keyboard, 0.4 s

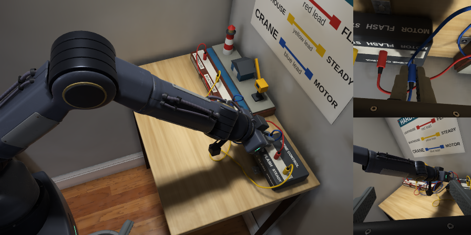R -23 409 73, 37 7 93, 87 34 -37, 110. L 234 662 402, 68 70 22, -31 0 95, 11. Camera 1545, -2 81 58, 100 2 0

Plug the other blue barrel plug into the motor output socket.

L> a1 f7 x11
